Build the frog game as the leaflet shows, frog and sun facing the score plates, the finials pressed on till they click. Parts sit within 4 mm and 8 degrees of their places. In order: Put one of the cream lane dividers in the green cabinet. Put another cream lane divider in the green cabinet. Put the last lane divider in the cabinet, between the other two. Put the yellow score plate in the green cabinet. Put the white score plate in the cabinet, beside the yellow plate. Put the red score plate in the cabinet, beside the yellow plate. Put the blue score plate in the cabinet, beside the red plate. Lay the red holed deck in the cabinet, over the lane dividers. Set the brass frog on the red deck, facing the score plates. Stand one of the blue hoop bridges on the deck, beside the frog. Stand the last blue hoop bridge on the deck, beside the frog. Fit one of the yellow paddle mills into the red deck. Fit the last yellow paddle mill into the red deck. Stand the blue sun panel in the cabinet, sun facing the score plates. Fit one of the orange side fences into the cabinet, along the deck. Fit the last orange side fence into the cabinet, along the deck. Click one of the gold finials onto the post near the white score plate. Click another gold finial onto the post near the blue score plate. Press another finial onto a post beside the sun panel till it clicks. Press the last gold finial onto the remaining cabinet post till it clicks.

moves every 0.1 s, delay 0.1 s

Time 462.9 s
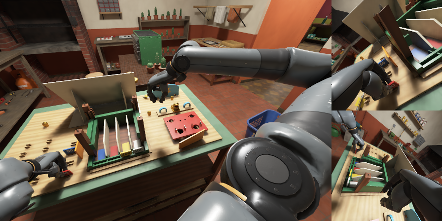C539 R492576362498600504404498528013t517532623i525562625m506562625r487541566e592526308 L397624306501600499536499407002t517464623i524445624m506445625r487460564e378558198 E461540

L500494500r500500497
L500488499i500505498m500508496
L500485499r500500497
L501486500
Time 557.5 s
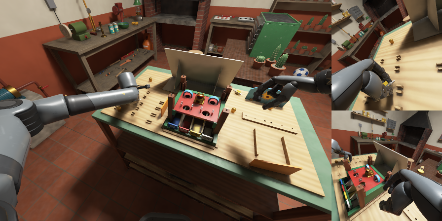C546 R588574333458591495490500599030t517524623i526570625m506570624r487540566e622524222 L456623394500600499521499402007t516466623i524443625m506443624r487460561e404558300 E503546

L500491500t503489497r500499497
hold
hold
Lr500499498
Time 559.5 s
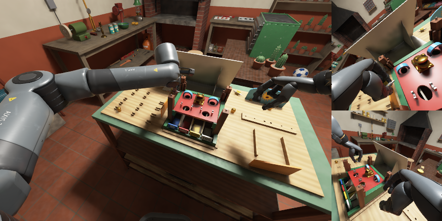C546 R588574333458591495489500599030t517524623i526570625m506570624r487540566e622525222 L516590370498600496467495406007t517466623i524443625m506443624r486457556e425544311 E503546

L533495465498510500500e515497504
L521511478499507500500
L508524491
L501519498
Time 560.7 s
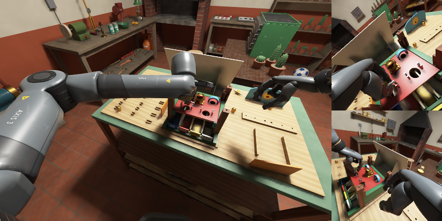C546 R588574333458591495490500599030t517524623i526570625m506570624r487540566e622524222 L527594357497600494456494410007t517466623i524443625m506443624r486457556e429547312 E503546

L500501499503501499500
L499502500506501499500
L498503500507501499500
L499503499508501498500
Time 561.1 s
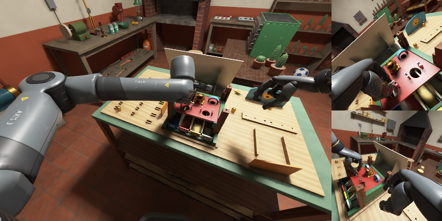C546 R588574333458591495490500599030t517524623i526570625m506570624r487540566e622524222 L527595357499600501455500411007t517466623i524443625m506443624r486457556e427548312 E503546

L500503499508501498500
L500502499507501498500
L499503500507501499500
L499503500507501499500
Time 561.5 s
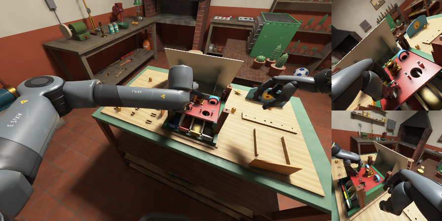C546 R588574333458591495490500599030t517524623i526570625m506570624r487540566e622524222 L527596358501599512454512412007t517466623i524443625m506443624r486457556e424550311 E503546

hold
L500501499
L500505499e500500500
L500510499e500501500
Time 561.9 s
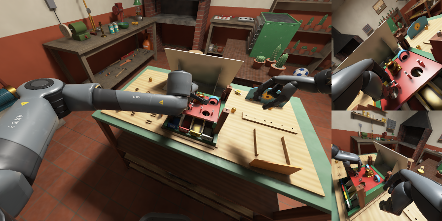C546 R588574333458591495490500599030t517524623i526570625m506570624r487540566e622524222 L527598358502599516453515413007t517466623i524443625m506443624r486457556e424551311 E503546

L500510500
L500507500t503487496i499510496m500503499
L500504500
hold
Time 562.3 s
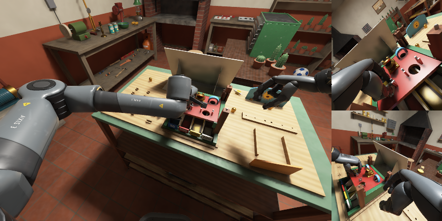C546 R588573333458591495490500599030t517524623i526570625m506570624r487540566e622524222 L527601358502599516453515413007t517466623i524443625m506443624r486457556e424552311 E503546

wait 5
Lt501494498i500505498m500502499
Lt500499500i500501500m500501500
Lt500501500i500499500m500499500
Lt500501500i500498500m500498500
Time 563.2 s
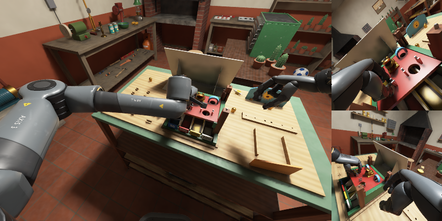C546 R588573333458591495490500599030t517524623i526570625m506570624r487540566e622524222 L527601358502599516453515413009t517467623i524442625m506442625r486457556e424552311 E503546

Lt500502500i500498500m500497500
Lt500503500i500497500m500497500
Lt500509500i501490500m500491500r500501504
Lr500503506
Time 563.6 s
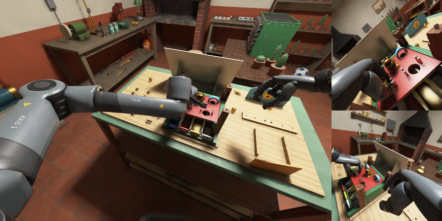C546 R588573333458591495490500599030t517524623i526570625m506570624r487540566e622524222 L527601358502599516453515413015t517470624i525439625m506439625r486457556e424552311 E503546

Lt500504500r500503507
Lm500497500r500501506
Li500500499r500500504
Lr500500503
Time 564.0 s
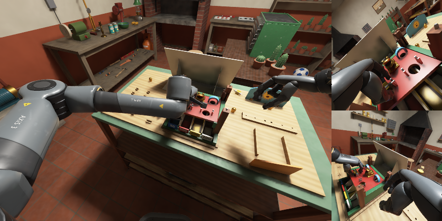C546 R588573333458591495490500599030t517524623i526570625m506570624r487540566e622524222 L527601358502599516453515413028t517476624i526430625m506432625r487460564e424552311 E503546

L500493500
L500481500
L500468500501500500500
L500458499
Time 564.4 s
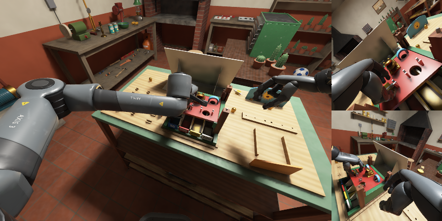C546 R588573333458591495490500599030t517524623i526570625m506570624r487540566e622524222 L527595358502599516454515413028t517476624i526431624m506431625r487460567e424549311 E503546

L500457499e499478500
L500463500e500478499
L500476500
L500489500
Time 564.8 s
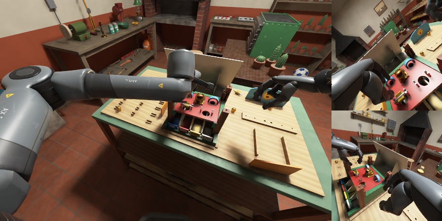C546 R588573333458591495490500599030t517524623i526570625m506570624r487540566e622524222 L527578358502599517454516413028t517476624i526431624m506431625r487460567e424540311 E503546

hold
hold
hold
hold
B500500496
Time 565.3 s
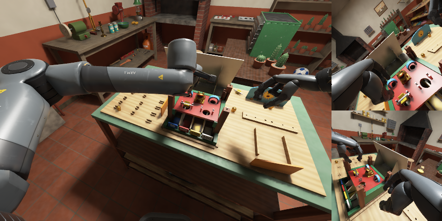C546 R588572333458591495490500599030t517524623i526570625m506570624r487540566e622524222 L527576358502599517454516413028t517476624i526431624m506431625r487460567e424539311 E503546

B500500485
B500500467
R502500499 L502500499 B500500450
R503500498 B500500439
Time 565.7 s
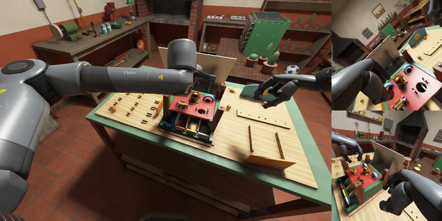C546 R588572333458591495489500599030t517524623i526570625m506570624r487540566e622524222 L527576358502599516454516413028t517476624i526431624m506431625r487460567e425539311 E503546

R503500498 L503499498500500500500 B500500433
L501499499 B500500431
B500500433
B500500441
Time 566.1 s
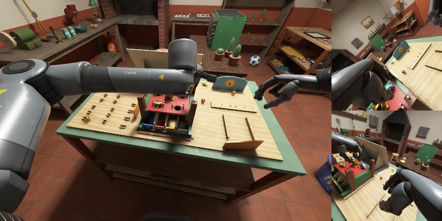C546 R588572333458591495490500599030t517524623i526570625m506570624r487540566e621524222 L527576358502599516454516413028t517476624i526431624m506431625r487460567e424539311 E503546

B500500453
B500500468
R498500501 L498500501 B500500485
R497499501 L496500501 B505500498
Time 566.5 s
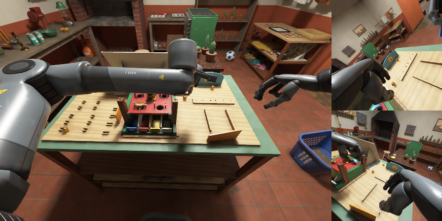C546 R588573333458591496490500599030t517524623i526570625m506570624r487540566e621524223 L527576358502599517454516413028t517476624i526431624m506431625r487460567e423539311 E503546

R497499501 B518500504
L499501502 B534500506
B547500508
B554501509
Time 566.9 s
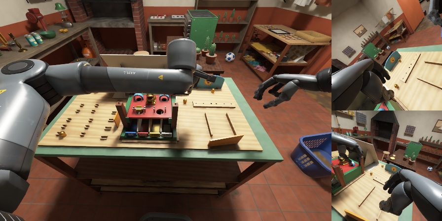C546 R588572334458591496490500599030t517524623i526570625m506570624r487540566e622524223 L527576358502599517454516413028t517476624i526431624m506431625r487460567e424540312 E503546

B555501509
B550500506
B540500503
B525500503
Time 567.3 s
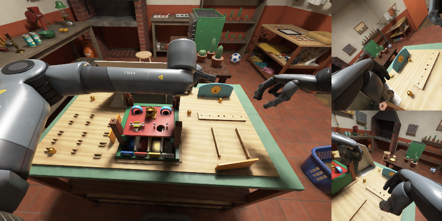C546 R588573333458591495490501599030t517524623i526570625m506570624r487540566e622524221 L527577357503599516454515413028t517476624i526431624m506431625r487460567e424539310 E503546

B510500502
hold
hold
hold
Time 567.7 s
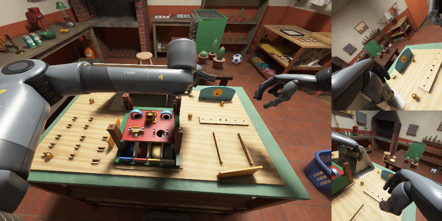C546 R588572333458591495489500599030t517524623i526570625m506570624r487540566e622524223 L527576358502599516454516413028t517476624i526431624m506431625r487460567e424540311 E503546

hold
hold
hold
hold
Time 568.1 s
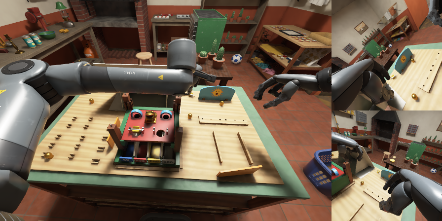C546 R588572333458591495490500599030t517524623i526570625m506570624r487540566e622524222 L527576358502599516454516413028t517476624i526431624m506431625r487460567e424539310 E503546

hold
hold
R498487504t500498500i500501500m500502500 L494491500500502500500t500501500i500499500m500499500
R494476511500501499500 L484482498499504501500
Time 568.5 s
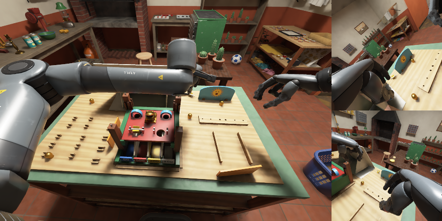C546 R588572333458591495490500599030t517524623i526570625m506570624r487540566e622524222 L527576358502599516453516413028t517476624i526431624m506431625r487460567e424539311 E503546

R483485525500502497500i500501500m500501500 L466485495498508501500
R472503540500502496500 L450494493497512502500
R467514549500503496500 L442500494496514502500e448496469
R467518551500503496500 L442501494496514502500e451493464
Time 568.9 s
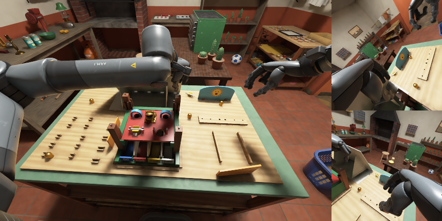C546 R578569349462593496493501600033t517522623i526571625m506572624r487540566e623524240 L508571355503599512439511421030t517476624i526430624m506430625r487460567e405537301 E503546

R469519549501503496500 L443501493496514502500e456492461
R470518548501504496500 L444500491496515503500
R469518548501504496500 L443500491496515503500
R468519549501503495500e478508553 L442500492495514502500
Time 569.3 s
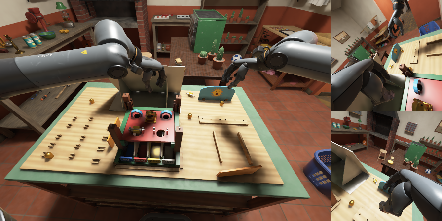C546 R567576368467594497497502600033t517522623i526571625m506571624r487540566e620527258 L486571352502600507425506434030t517476624i526430624m506430625r487460567e391535289 E503546

R468519549501503495500e472507552 L442500493495514502500
R468518550501504495500e468510549 L444500493496514503500
R469519549501504496500e463512547 L454502494496512502500
R470519549502503496500e458512544 L466502495497509502500
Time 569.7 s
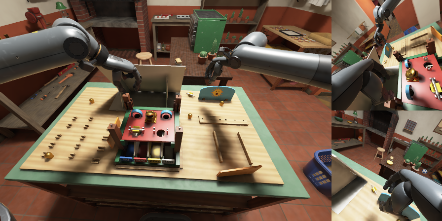C546 R554584389474596498501502600033t517522623i526571625m506571624r487540566e609530281 L462571349500600502413501450030t517476624i526430624m506430625r487460567e382531273 E503546

R471521548502503495500 L481502498498505501500
R473524543501503496500
R482530529501503497500
R493532513
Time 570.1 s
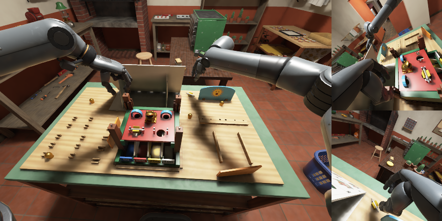C546 R541595409480598500506501600033t517522623i526571625m506571624r487540566e586539300 L455572348499600499410499456030t517476624i526430624m506430625r487460567e380530268 E503546

R500521504
hold
hold
hold
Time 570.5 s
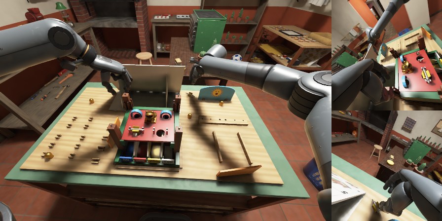C546 R541600410480598501506500600033t517522623i526571625m506571624r487540566e584542302 L455572348499600499410499456030t517476624i526430624m506430625r487460567e380530269 E503546

L499500500
hold
R500500499
hold
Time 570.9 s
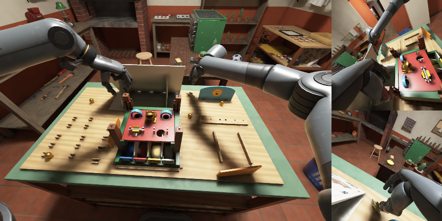C546 R541601410480598501506500600033t517522623i526571625m506571624r487540566e584542301 L455572348499600499410499456030t517476624i526430624m506430625r487460567e380530268 E503546

hold
hold
R501505501
R502511501500500501500
R502515500
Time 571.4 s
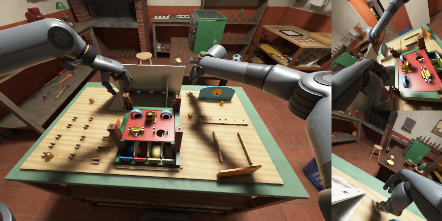C546 R541601410480598501506500600033t517522623i526571625m506571624r487540566e585542302 L455572348499600499410499456030t517476624i526430624m506430625r487460567e380530268 E503546

R501516500
R500517500e497506502
R500517500e498506501
R500517500e497506502
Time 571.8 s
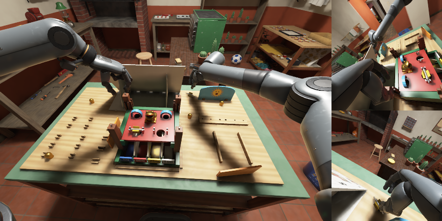C546 R541609410479598501506500600033t517522623i526571625m506571624r487540566e584546302 L455572348499600499410499456030t517476624i526430624m506430625r487460567e380531268 E503546

R500518500
R500517500
R501518500
R500517500
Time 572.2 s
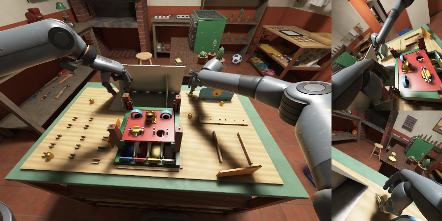C546 R541616410479598501506500600033t517522623i526571625m506571624r487540566e583549302 L455572348499600499410499456030t517476624i526430624m506430625r487460567e380530268 E503546

R500517500
R500517500
R500516500
R500510500
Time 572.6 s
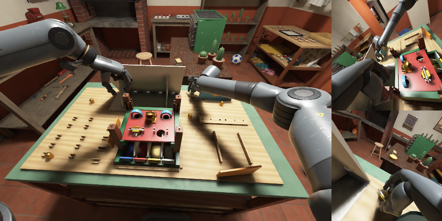C546 R541625410479598501506500600033t517522623i526571625m506571624r487540566e581554303 L455572348499600499410499456030t517476624i526430624m506430625r487460567e380530268 E503546

hold
hold
Rt500503500i500497500m500498500
Rt500505500i499495500m500496500
Ri499495500
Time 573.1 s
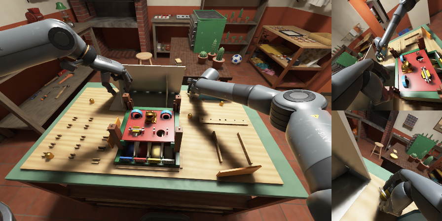C546 R541626410480598501506500600031t517523623i526570625m506571624r487540566e580555303 L455572348499600499410499456030t517476624i526430624m506430625r487460567e380530268 E503546

Rt500504500i499494500m500495500
Rt500504500i499494500m500495500
Ri499494500
Rt500504500i499494500m500495500
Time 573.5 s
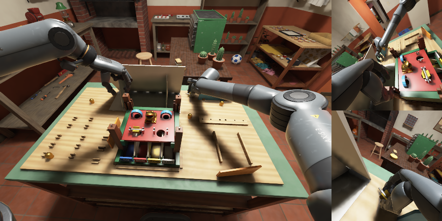C546 R541626410480598501506500600020t517529624i525563625m506566625r487540566e580555303 L455572348499600499410499456030t517476624i526430624m506430625r487460567e380530268 E503546

Rt500504500i499494500m500495500
Rt500504500i499493499m500495500
Rt500499500i500499499m500495500
Rm500495500
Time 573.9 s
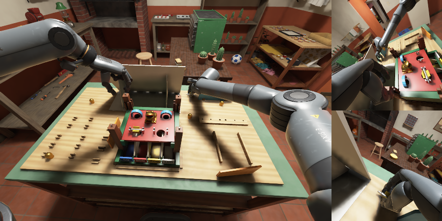C546 R541626410480598501506500600013t516531624i524558625m506562625r487540566e581555303 L455572348499600499410499456030t517476624i526430624m506430625r487460567e380530268 E503546

Rm500494500
R500501499m500494500
Rm500494499
Rm500493499
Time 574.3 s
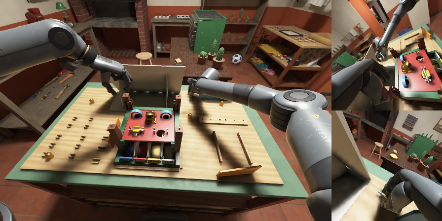C546 R542626410480598502506500600012t516529624i525558624m506558626r487540566e581555303 L455572348499600499410499456030t517476624i526430624m506430625r487460567e380530268 E503546

Rt501507498i500498499m500497498
Rt501514496i500495498m500495497r500500497
Rt502518495i499493498m500494496
R500500500t501515496m500492496r500500497
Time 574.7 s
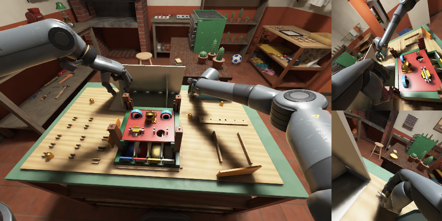C546 R541626410480598501506500600009t517532623i524557624m506557625r487540565e581555303 L455572348499600499410499456030t517476624i526430624m506430625r487460567e380530269 E503546

R500495500r500500497
R500489500r500500497
R500484500t501508498i500495498m500493497r500500497
R500485500r500500497
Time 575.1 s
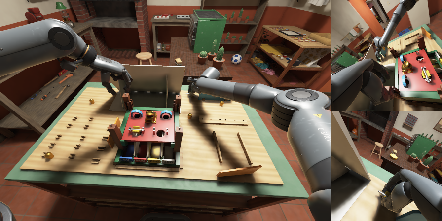C546 R541623410480598501506500600008t516533623i524557624m506557625r487540561e582553302 L455572348499600499410499456030t517476624i526430624m506430625r487460567e380530268 E503546

R500490500
Rr500501498
hold
hold
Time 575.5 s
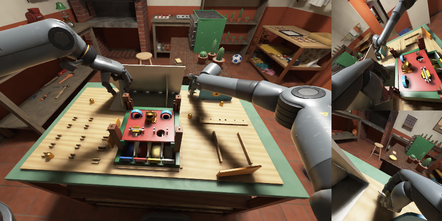C546 R541620410479598501506500600008t517532623i524557624m506557625r487541558e582552302 L455572348499600499410499456030t517476624i526430624m506430625r487460567e380530268 E503546

R500483500r500501499e502488500
R500465500
R500450499t501510497r500501499
R500442498t501509498r500501499
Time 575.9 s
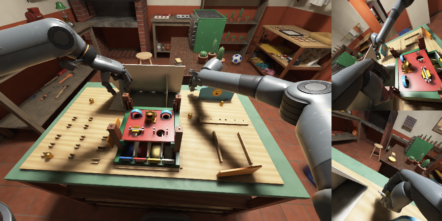C546 R541612410479598502506500600008t517532623i524557624m506557625r487542557e583547302 L455572348499600499410499456030t517476624i526430624m506430625r487460567e380530268 E503546

R500437499t501510497e503471496
R499438498e501471495
R497440493t501509498e503473493
R495441485500499499500e507473491
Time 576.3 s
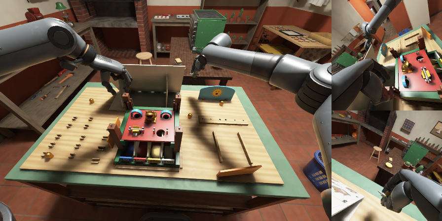C546 R541587410479598502507500600008t517533623i524557624m506557625r486543556e585535300 L455572348499600499410499456030t517476624i526430624m506430625r487460567e380530268 E503546

R493448473t501510497m500493496e514472485
R490454462500499498500t501510497
R487467453t501511497i500494498m500492496
R484479447500500498500t501512497
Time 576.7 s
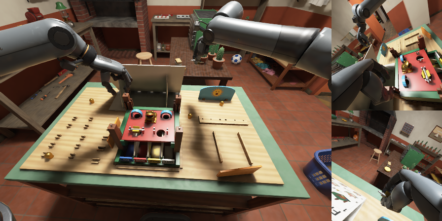C546 R537562397481598502505499600008t517533623i524557624m506557625r486543556e594522291 L455572348499600499410499456030t517476624i526430624m506430625r487460567e380530268 E503546

R482490442500500497500t501513496i499493498m500491496
R482497441500499497500e519488477
R481500441499499497500e515488478
R480501441499499497500e511491482
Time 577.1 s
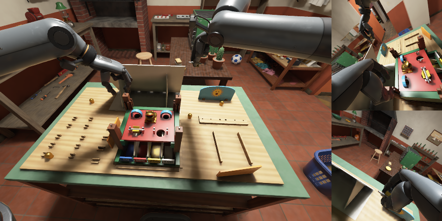C546 R530557372485599503505498600008t516533623i524557624m506557625r486543556e602516281 L455572348499600499410499456030t517476624i526430624m506430625r487460567e380531268 E503546

R477502443499499497500e507492487
R472502445500499497500e501491493
R467502447500499496500e492489501
R462502450500499496500e485487507
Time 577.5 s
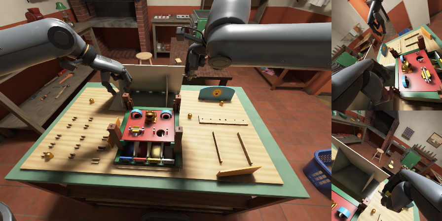C546 R519557348490599504504497600008t516533623i524557624m506557625r486543556e603512277 L455572348499600499410499456030t517476624i526430624m506430625r487460567e380530269 E503546

R459504454500499496500e477485513
R459508458500499496500
R464519464500499496500
R471531471499499497500
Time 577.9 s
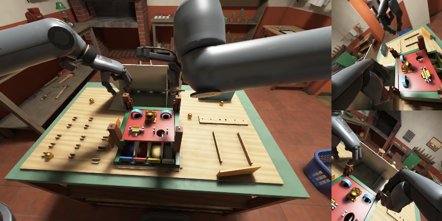C546 R504559331495600505503495600008t516533623i524557624m506557625r486543556e595508282 L455572348499600499410499456030t517476624i526430624m506430625r487460567e380530269 E503546

R481539481
R490543490e484511517
R496545496500500500500t501510497i500494498m500492496e489514515
R499544498t501508498i500495498m500493496e492518514
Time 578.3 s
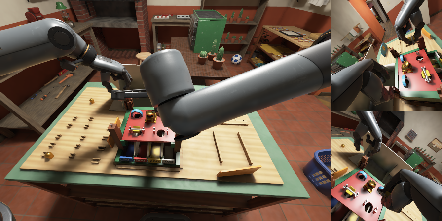C546 R494577322498600504502496600008t516533623i524557624m506557625r486543556e584512292 L455572348499600499410499456030t517476624i526430624m506430625r487460567e380530268 E503546

R500541500e494520513
R500534500e495517511
R501520500
R501507500
